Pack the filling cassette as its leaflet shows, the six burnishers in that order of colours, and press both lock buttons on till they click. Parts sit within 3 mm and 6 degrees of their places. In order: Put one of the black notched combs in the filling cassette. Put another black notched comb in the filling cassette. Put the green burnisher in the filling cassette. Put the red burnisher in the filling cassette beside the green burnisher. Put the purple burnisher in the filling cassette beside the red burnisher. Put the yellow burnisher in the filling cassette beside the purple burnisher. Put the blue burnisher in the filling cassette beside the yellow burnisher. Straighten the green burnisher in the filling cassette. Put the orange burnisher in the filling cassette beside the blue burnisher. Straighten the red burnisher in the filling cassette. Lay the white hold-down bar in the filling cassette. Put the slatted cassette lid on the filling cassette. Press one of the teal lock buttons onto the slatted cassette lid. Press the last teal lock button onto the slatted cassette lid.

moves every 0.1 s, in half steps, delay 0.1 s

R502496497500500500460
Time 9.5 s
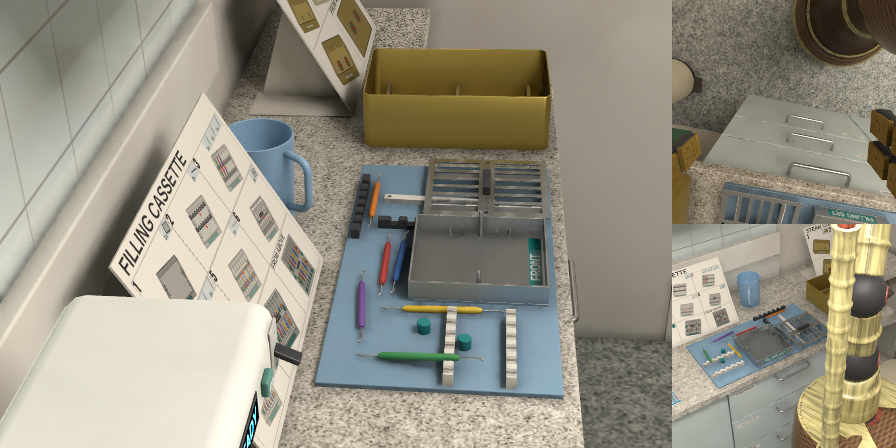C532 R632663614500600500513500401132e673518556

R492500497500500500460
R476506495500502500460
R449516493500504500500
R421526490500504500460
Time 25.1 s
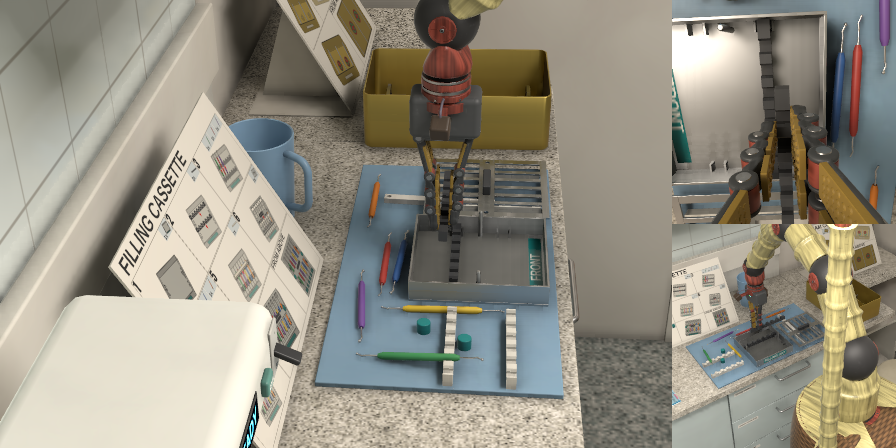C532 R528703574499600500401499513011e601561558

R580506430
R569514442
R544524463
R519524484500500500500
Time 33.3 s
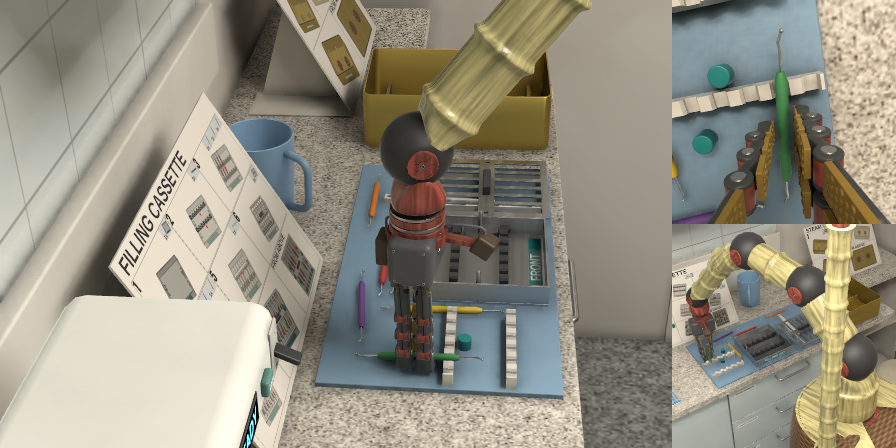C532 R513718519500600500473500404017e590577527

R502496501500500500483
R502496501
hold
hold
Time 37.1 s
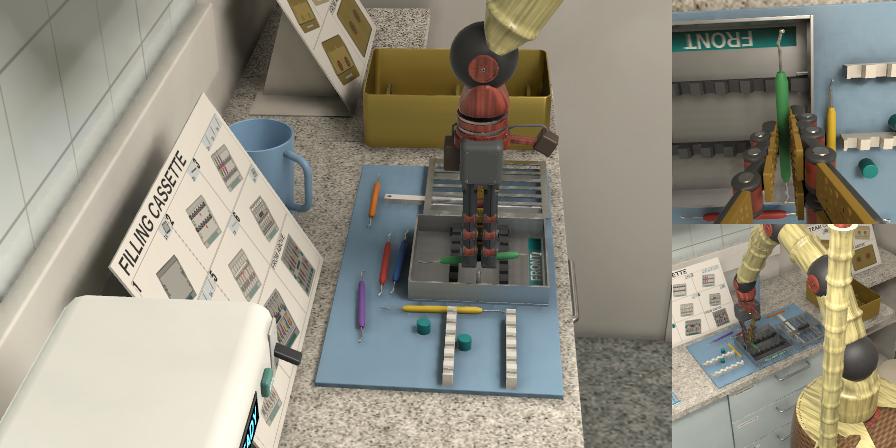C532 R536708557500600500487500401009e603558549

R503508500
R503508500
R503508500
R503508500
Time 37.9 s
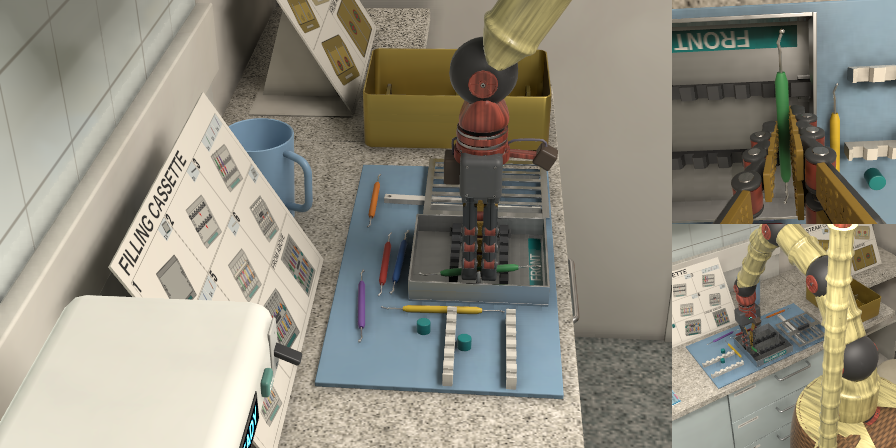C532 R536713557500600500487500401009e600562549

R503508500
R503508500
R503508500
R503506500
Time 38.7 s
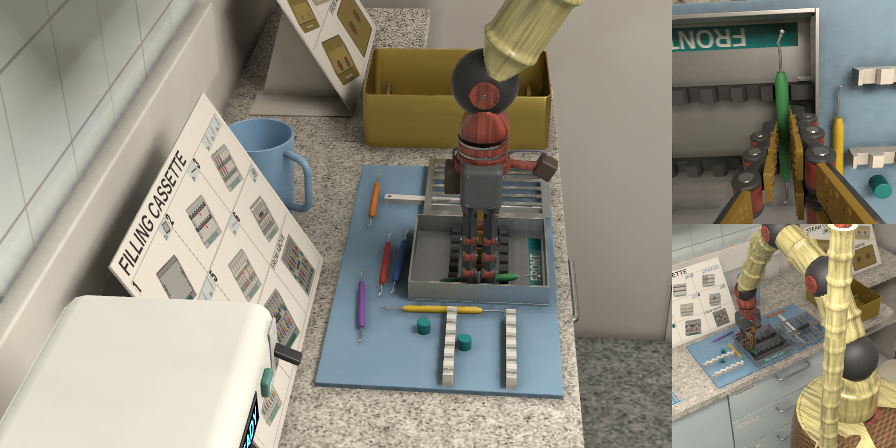C532 R536716557499600500487500401009e599564549

hold
R502498501500500500500
hold
R503498500
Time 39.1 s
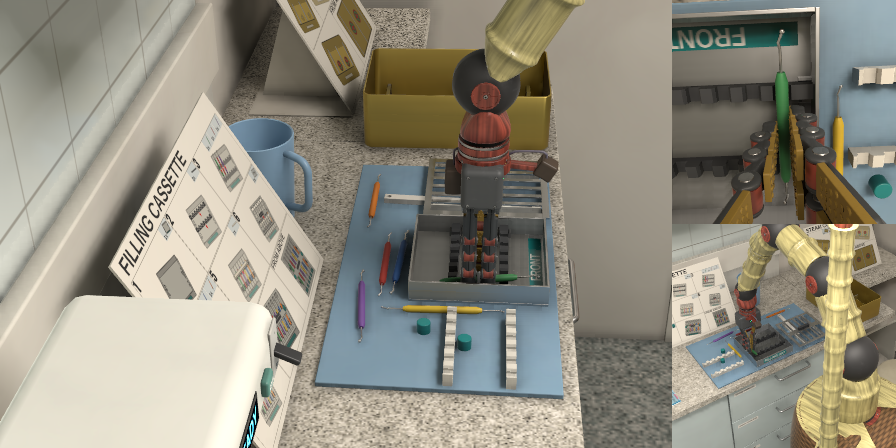C532 R535716557499600500487500401009e600564549

hold
R503496500
hold
hold
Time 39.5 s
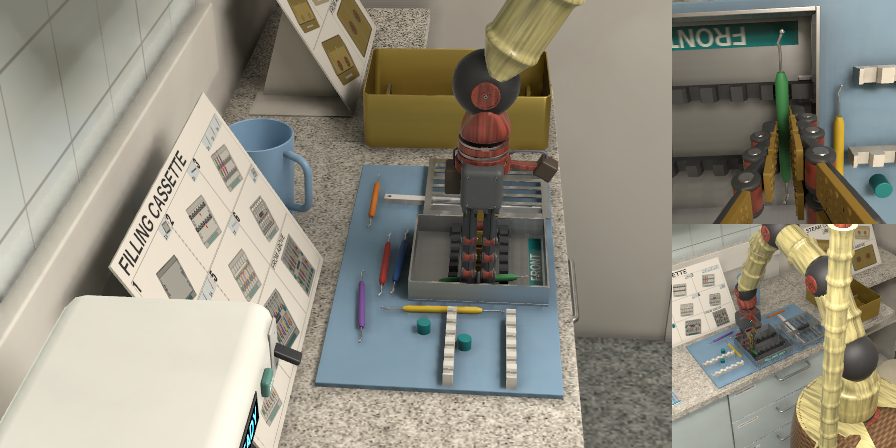C532 R535716557499600500487500401009e600563549

hold
R503496500500500500509
hold
R503496500500500500510
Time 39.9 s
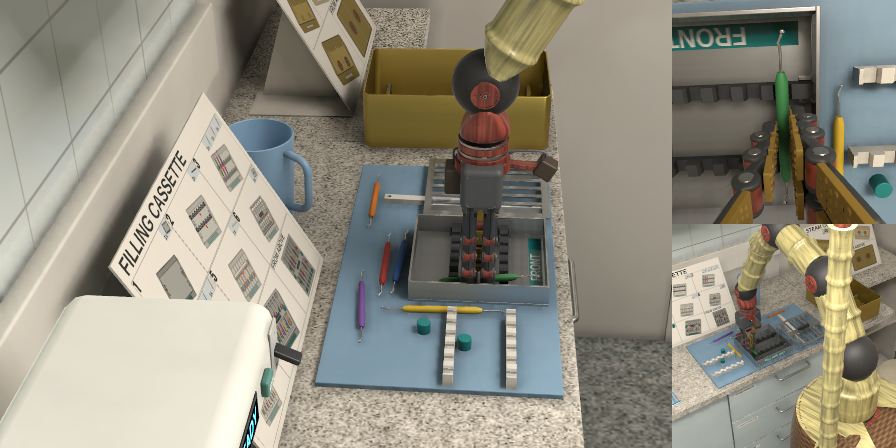C532 R535716557499600500487500401009e600563549

R503496500500500500504
hold
R503490500
R503480500
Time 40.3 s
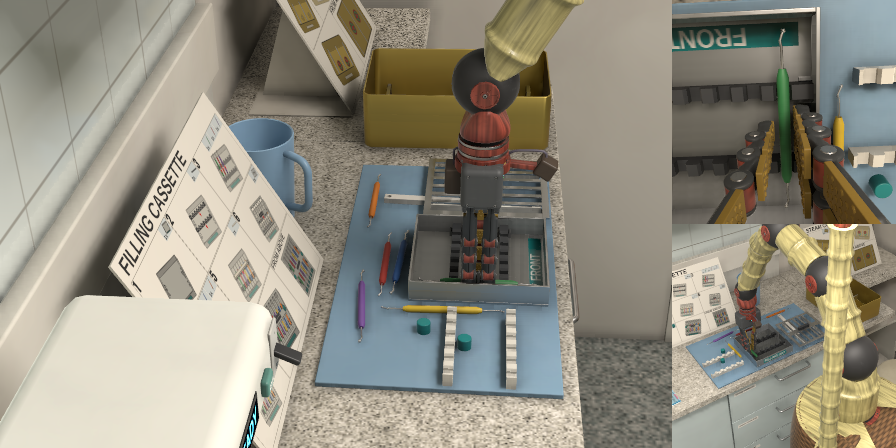C532 R536716557499600500487500401018e600563549

R501454498
R501426498501500498486
R482422494500512500500
R458444490500530500500
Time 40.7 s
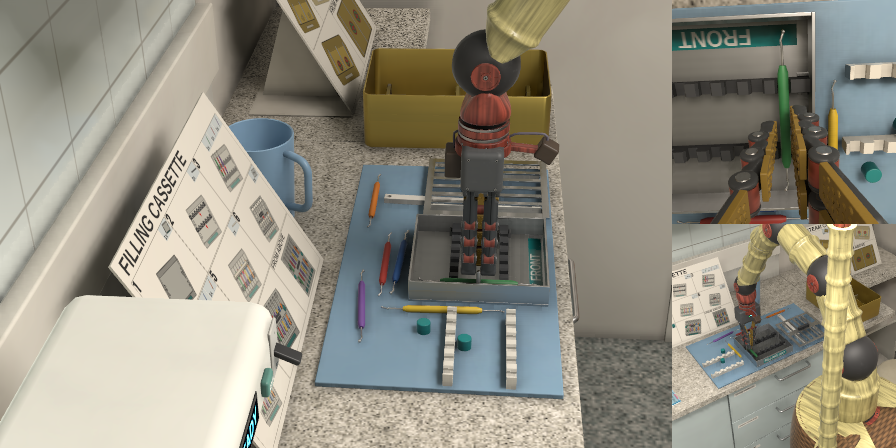C532 R535706557499600500486500401006e604556548

R436472483500548497500
R422488481500560497500
R422500481500566500500
R427504482500568503500
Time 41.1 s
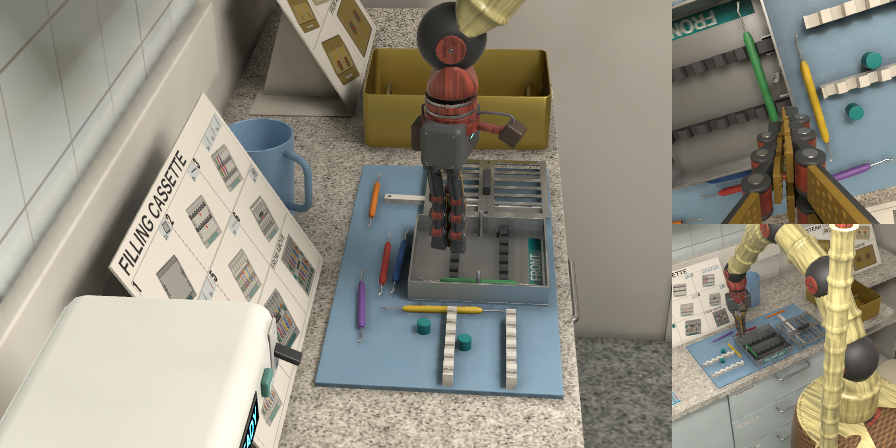C532 R523700554500600500457500410000e600560547

R442518485500560503500
R457540488500550503500
R477546494499532502500
R492536497499514502500
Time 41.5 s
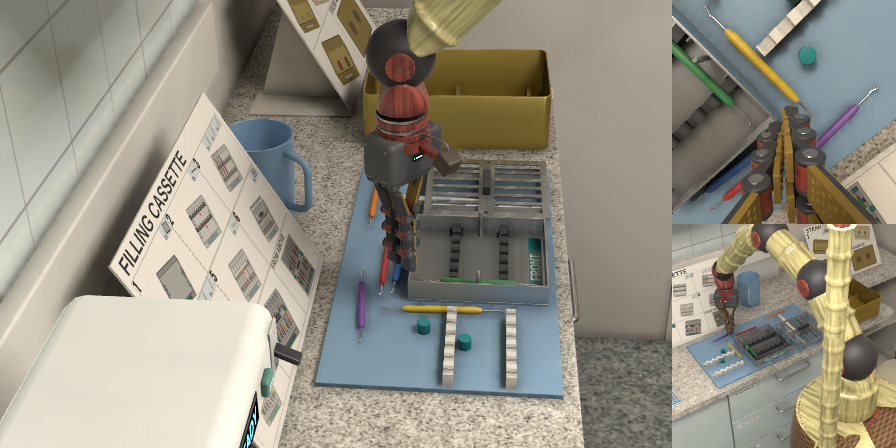C532 R510705551500600500423501436000e592570545

R500518500
hold
hold
hold
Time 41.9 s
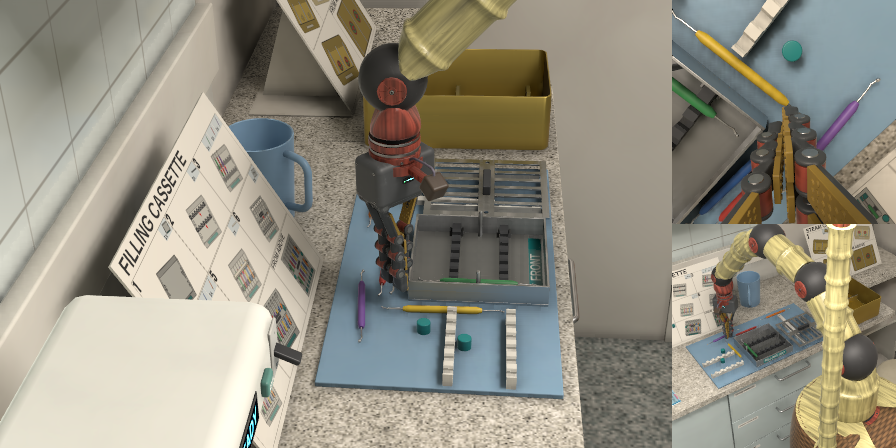C532 R508711551500600500419500441000e590574545

hold
hold
hold
R503498500
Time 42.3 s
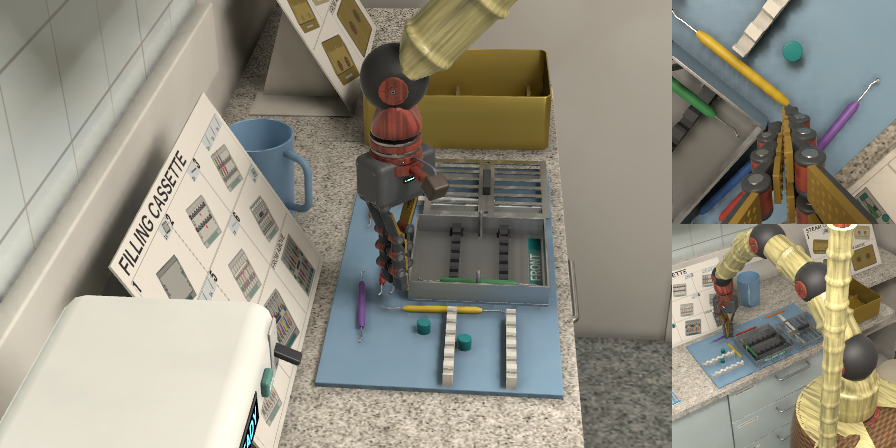C532 R508711551500600500419500441000e590574545

hold
R503498500
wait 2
R503504500
R503512500
R506516502
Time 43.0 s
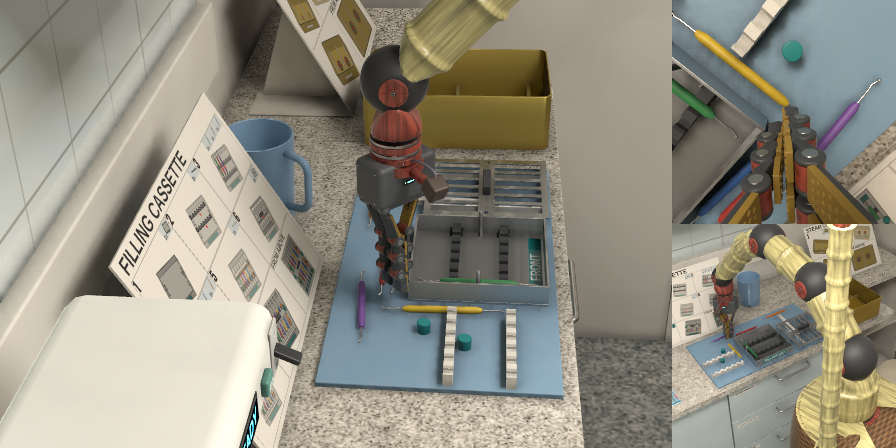C532 R508713551500600500419500441000e589575545

R509514504
R513508507
R514500508
R520498510
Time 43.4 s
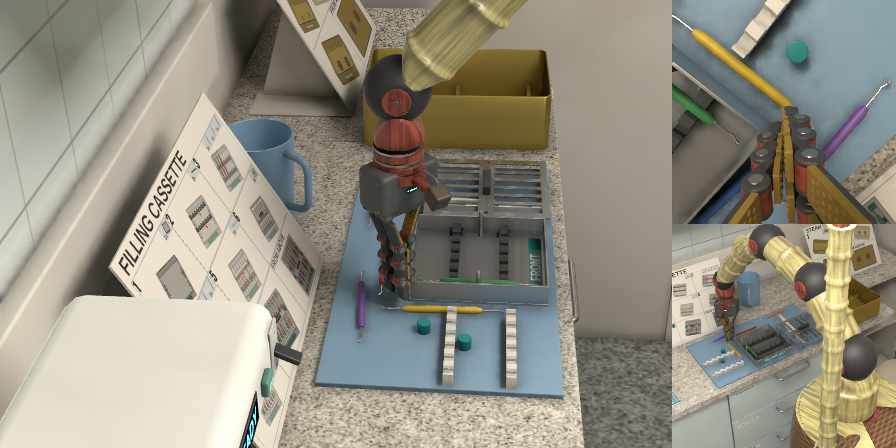C532 R509715551499600500419499441000e589576545

R523500512
R522500514
R519500511
R514500508
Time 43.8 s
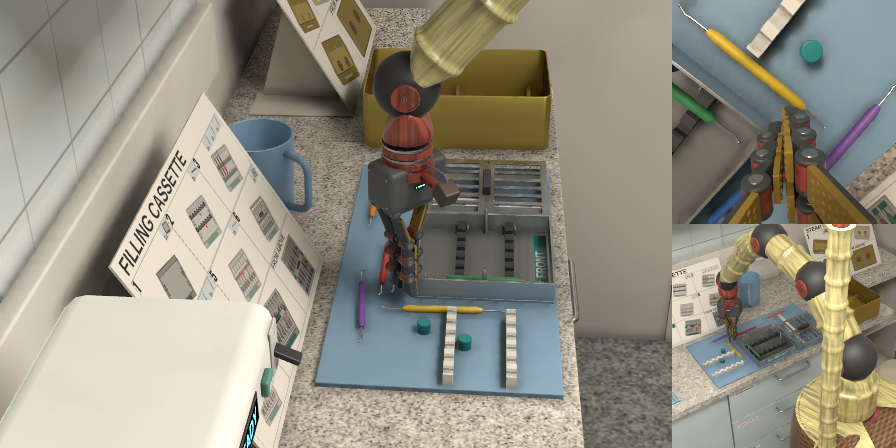C532 R512714553499600500419499441000e591574547

hold
R497492498
R486484495501504498500
R484476515500520500500
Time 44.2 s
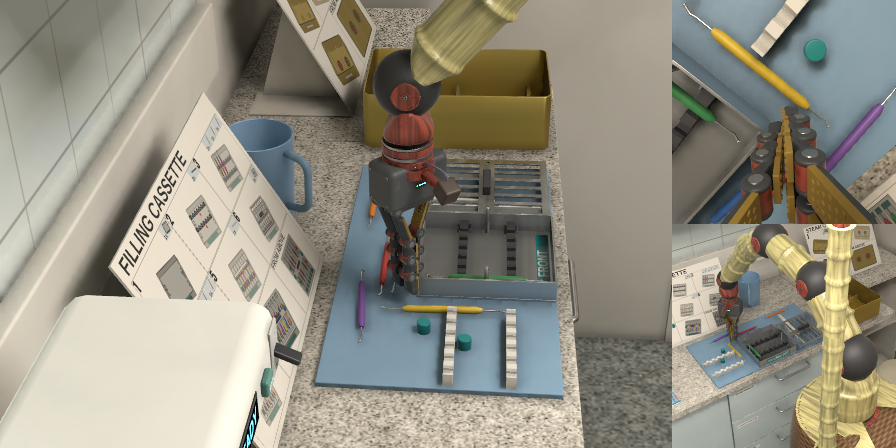C532 R511714553500600500419500442000e591574547

R491476543500540500500
R497484562500558500500
R501494567500570500500
R504500567500574500500
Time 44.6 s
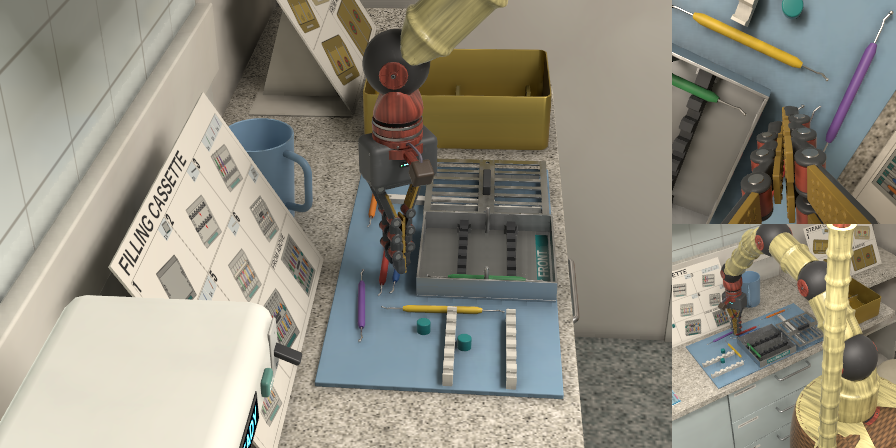C532 R510711562500600500405500470000e591574551

R502498563502572501500
R504498550502554501500
R504498532502532501500
R503498517
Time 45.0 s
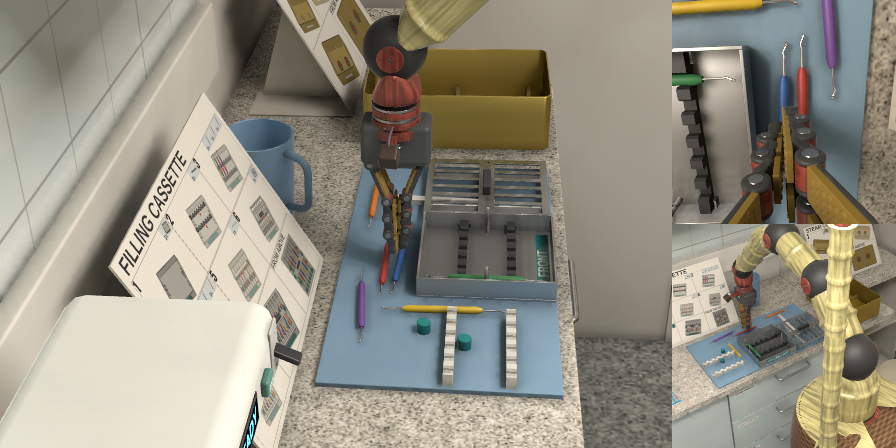C532 R510711575500600500401500515000e591576558

R502496504500504500500
hold
hold
hold
hold
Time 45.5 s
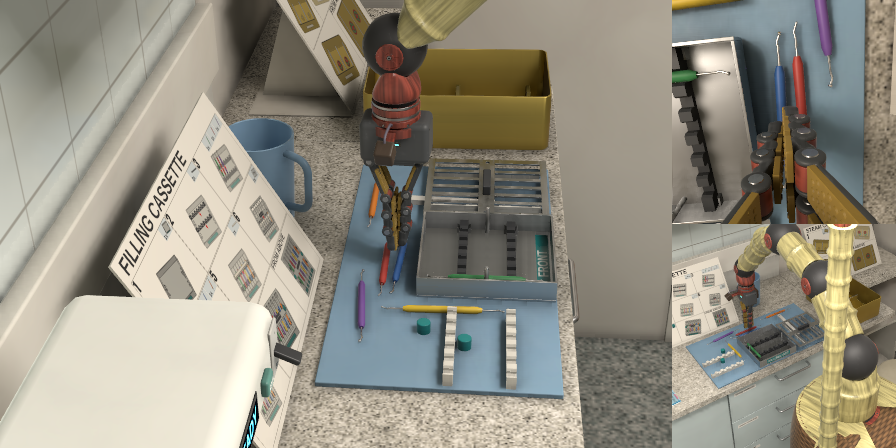C532 R510711576500600500402500519000e591576559

R504496498
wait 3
R505508496
R505518496
R505526496
R502522497
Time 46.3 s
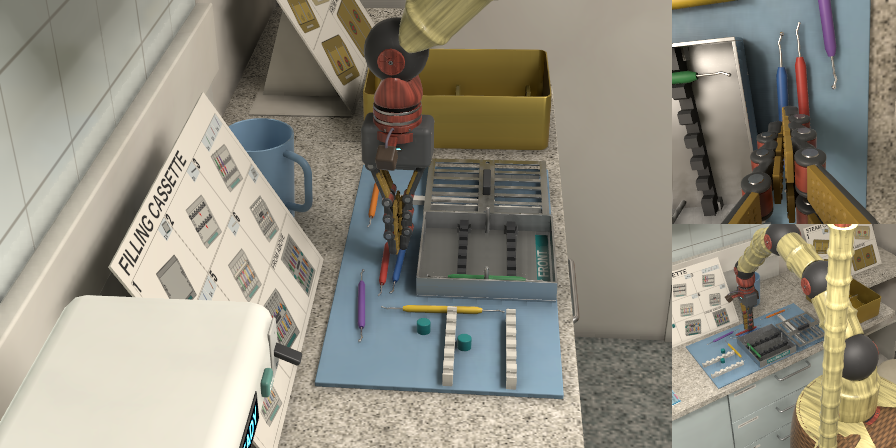C532 R510713576500600500402500518000e590577559

R504516498
R503506500
R506498499
R510498497
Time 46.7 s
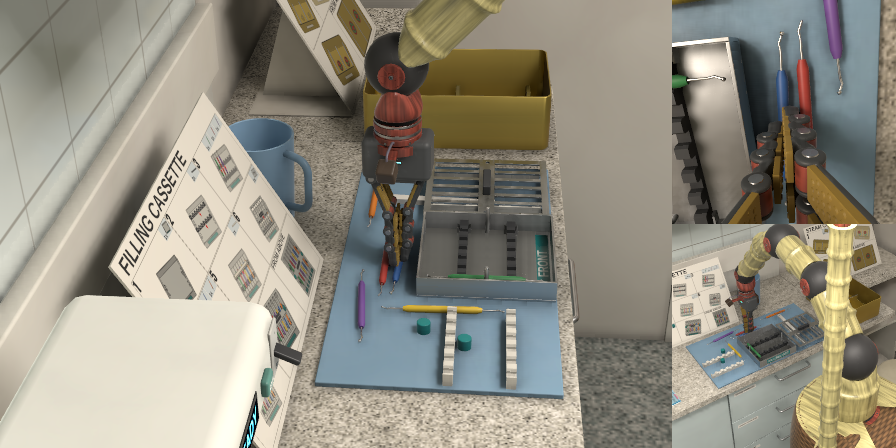C532 R510718576500600500402500518000e589580559

R512498497
R515498496
R512498497
R512498497
